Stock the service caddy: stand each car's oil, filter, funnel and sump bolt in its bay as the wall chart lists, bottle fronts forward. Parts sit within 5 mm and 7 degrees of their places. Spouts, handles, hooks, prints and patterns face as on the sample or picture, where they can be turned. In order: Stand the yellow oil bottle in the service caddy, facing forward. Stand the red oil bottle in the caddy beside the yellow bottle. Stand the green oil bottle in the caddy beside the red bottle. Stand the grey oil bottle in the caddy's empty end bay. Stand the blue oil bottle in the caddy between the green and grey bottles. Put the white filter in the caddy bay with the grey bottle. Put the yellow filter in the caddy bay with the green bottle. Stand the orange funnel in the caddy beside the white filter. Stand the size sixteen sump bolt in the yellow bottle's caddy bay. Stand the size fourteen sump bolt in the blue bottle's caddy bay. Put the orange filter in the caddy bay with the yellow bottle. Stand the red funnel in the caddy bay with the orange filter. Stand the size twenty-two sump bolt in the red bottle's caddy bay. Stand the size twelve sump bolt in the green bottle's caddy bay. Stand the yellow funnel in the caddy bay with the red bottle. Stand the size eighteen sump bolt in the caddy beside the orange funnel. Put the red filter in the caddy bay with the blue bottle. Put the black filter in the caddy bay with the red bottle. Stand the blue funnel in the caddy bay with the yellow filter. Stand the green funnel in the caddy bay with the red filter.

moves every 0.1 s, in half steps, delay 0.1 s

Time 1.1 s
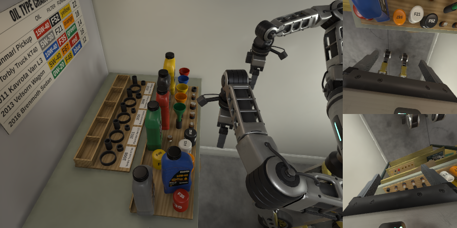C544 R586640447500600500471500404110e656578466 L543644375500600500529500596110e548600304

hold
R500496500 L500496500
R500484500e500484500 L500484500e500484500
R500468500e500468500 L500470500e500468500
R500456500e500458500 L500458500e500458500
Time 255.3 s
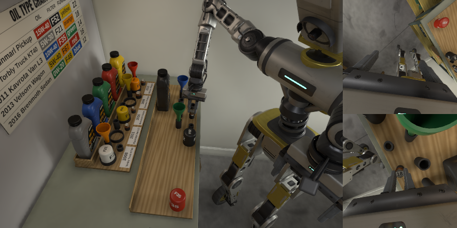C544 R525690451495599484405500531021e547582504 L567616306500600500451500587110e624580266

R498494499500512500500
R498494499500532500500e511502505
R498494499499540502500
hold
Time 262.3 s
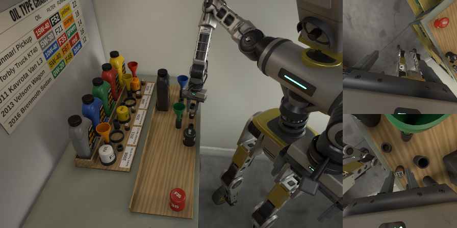C544 R525691451493598484409500541031e547583505 L567616306500600500451500587110e624580266

hold
R500502500
R500502500500496500500
R500500500500488500500
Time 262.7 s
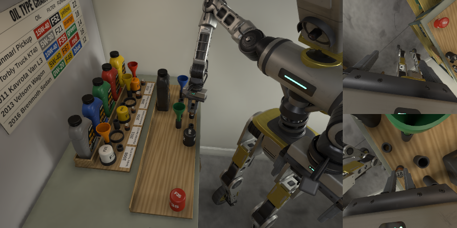C544 R525690451493598484409500541020e548582505 L567616306500600500451500587110e624580266

R500498500500482500500
R500496500500478500500
R500496500499476502500
R500496500499476502500
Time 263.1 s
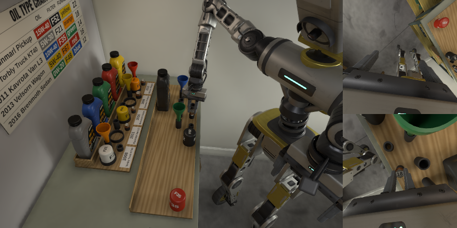C544 R525690451495598483405501532021e547582504 L567616306500600500451500587110e624580266

hold
R500496500500500500500
R500496500500512500500
R500496500500518500500
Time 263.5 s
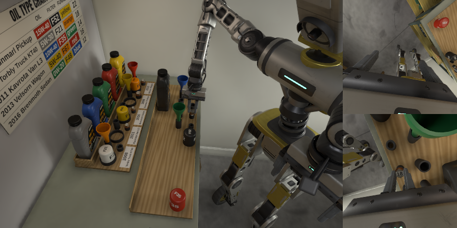C544 R525690451496598483403501524021e547582504 L567616306500600500451500587110e624580266

R500496500500520500500
R500496500500522500500
R500496500500524500500
R500496500500526500500
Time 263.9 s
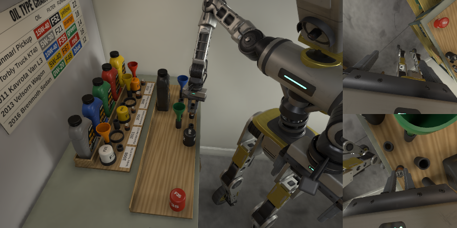C544 R525690451494598484407500536021e547582505 L567616306500600500451500587110e624580266

R500496500500524500500
R500496500500524500500
hold
R500496500500500500500
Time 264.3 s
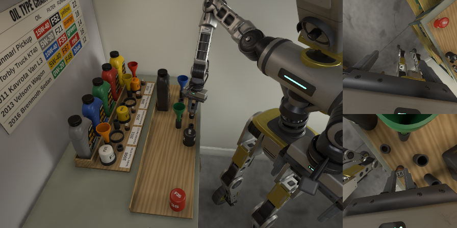C544 R525690451491598485413500550021e548583505 L567616306500600500451500587110e624580266

R500496500500488500500
R500494500500482500500
R500494500500480500500
R500496500500480500500
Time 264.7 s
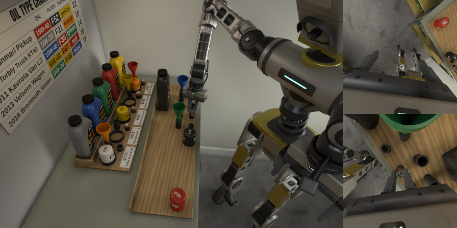C544 R525690451493598484410500543021e547582505 L567616306500600500451500587110e624580266

R500496500499478502500
R500496500499476502500
R500496500500476500500
R500494500500476500500
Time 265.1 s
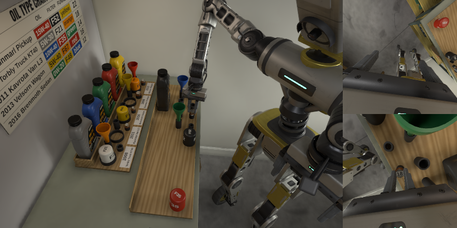C544 R525690451495598483405500532021e547582504 L567616306500600500451500587110e624580266

hold
R500494500501500502500e511502505
R500494500501512502500e510504503
R500494500500518500500
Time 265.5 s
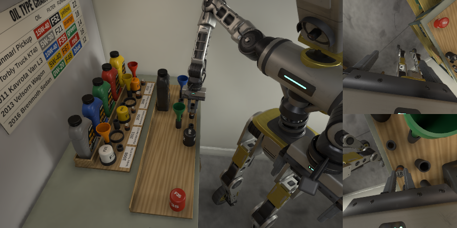C544 R525690452496599484403500526021e548582505 L567616306500600500451500587110e624580266

R500494500498520499500
R500494500500522500500
R500494500500524500500
R500494500500524500500
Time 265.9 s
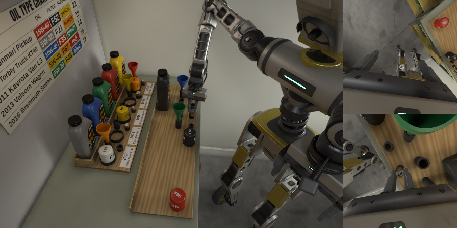C544 R525690452494599484407500536021e548582505 L567616306500600500451500587110e624580266

R500494500500524500500
R500496500500524500500
hold
R500496500500498500500
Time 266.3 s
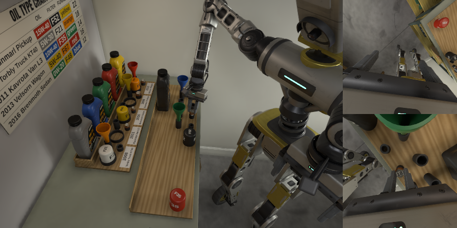C544 R525690451491599485413500550021e548583505 L567616306500600500451500587110e624580266

R500496500500486500500
R500496500500482500500
R500496500500482500500
R500496500500482500500
